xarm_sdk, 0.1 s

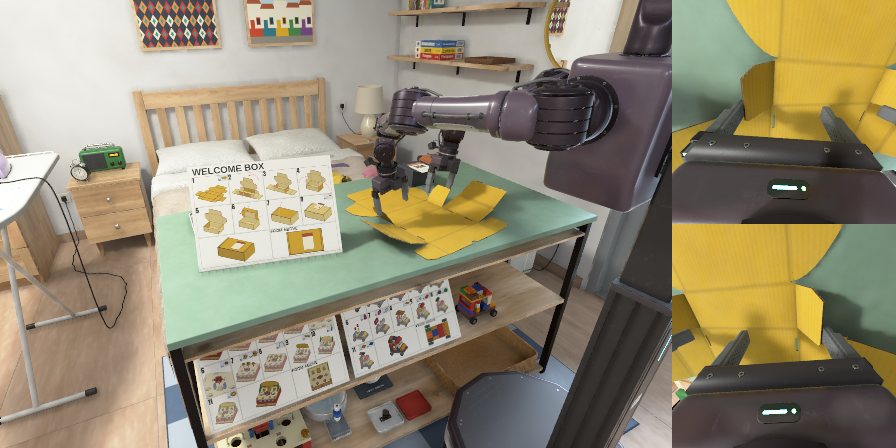R 590 -115 73, 0 22 -97, 1 -97 -22, 103. L 587 111 70, 1 -23 -97, 1 -97 23, 108. Base. Camera -313 929 613, 75 -49 -45, -55 -83 -2
right.set_servo_cartesian([590.1, -114.6, 72.5, -167.1, -0.3, 0.3])
right.set_gripper_position(792)
left.set_servo_cartesian([587.2, 110.7, 70.1, 167.0, -0.2, 0.8])
left.set_gripper_position(838)
base.move(0.0, 0.0, 0.0)

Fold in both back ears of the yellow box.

right.set_servo_cartesian([590.4, -94.9, 88.0, -157.3, -0.1, 0.6])
right.set_gripper_position(595)
left.set_servo_cartesian([587.8, 91.2, 86.3, 157.0, 0.0, 0.8])
left.set_gripper_position(617)
base.move(-0.1, -0.1, 0.0)
